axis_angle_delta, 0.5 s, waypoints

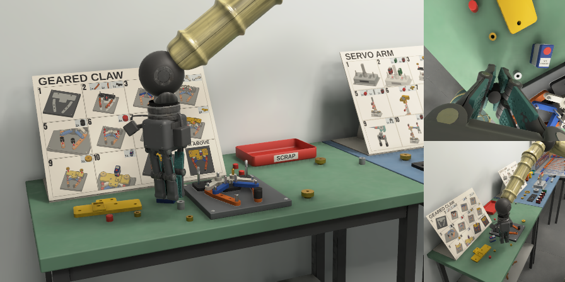R 831 79 820, -1 0 -100, 16 -99 0, 8. Base. Camera 55 869 1188, 62 -74 -24, -77 -63 -4

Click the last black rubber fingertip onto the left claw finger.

position: 0.6 0.5 -2.2; rotation: 0.36 -0.93 -0.05 0.5; gripper: 0.0
base: 0.0 0.0 0.0
